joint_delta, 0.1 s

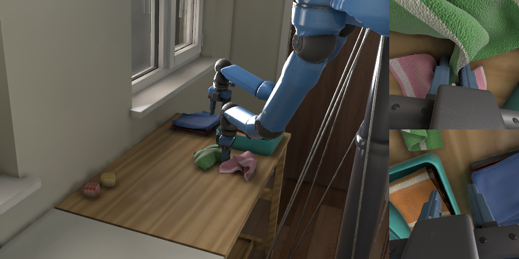R joints 16 25 79 0 -100 -102, 578 -358 134, 7 -1 -100, 99 -7 7, 44. L joints -45 24 60 2 -76 50, 449 -163 25, 8 -13 -99, 10 -99 13, 18. Torso joints 726. Base. Camera -154 1469 875, 39 -84 -39, -90 -43 4

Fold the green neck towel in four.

R500500499500500500500 L503494508501498497491 B500500500
